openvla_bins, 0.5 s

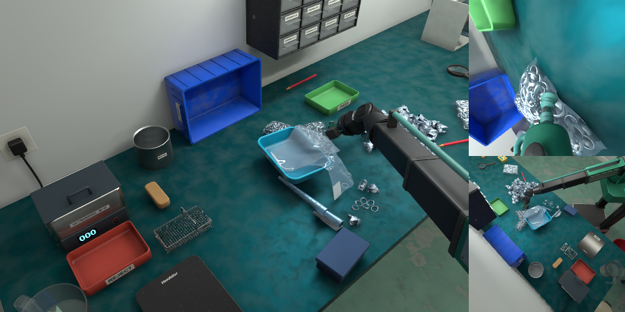R 288 -73 1222, -51 19 84, 56 81 15, 40. Camera 798, -4 -73 -68

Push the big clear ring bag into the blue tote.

95 115 144 112 108 119 255
